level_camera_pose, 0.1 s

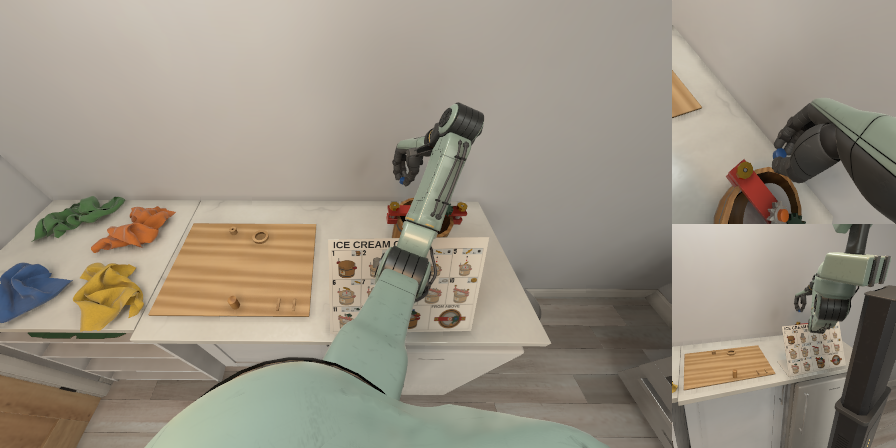R 210 500 632, 1 100 0, -31 0 95, 13, tips 20 39 149, 31 71 150, 8 72 149, -13 51 68. Base. Head -25 49. Camera 791, 0 75 66, 100 0 0
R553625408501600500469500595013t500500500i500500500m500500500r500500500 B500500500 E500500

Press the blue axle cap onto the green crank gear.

R566623405501600500468500595000t501509497i499495498m500496499r500499500
